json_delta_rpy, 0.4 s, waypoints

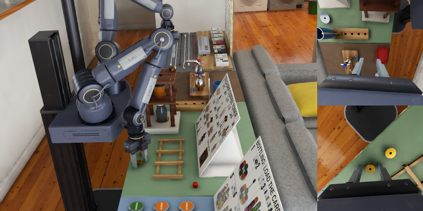R 236 -232 15, 0 0 -100, 61 79 0, 48. L 348 334 282, 0 0 -100, -100 8 0, 38. Base. Camera 474 -1479 933, -10 88 -46, 99 7 -7

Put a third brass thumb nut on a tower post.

{"right": {"position": {"x": 0.0, "y": -0.1, "z": 0.7}, "grip": 0.15}, "left": {"position": {"x": 0.1, "y": -0.1, "z": 0.0}, "rotation": {"roll": 0.0, "pitch": 0.0, "yaw": 0.1}}, "base": {"forward": 0.0, "left": 0.2, "turn_left": 0.0}}
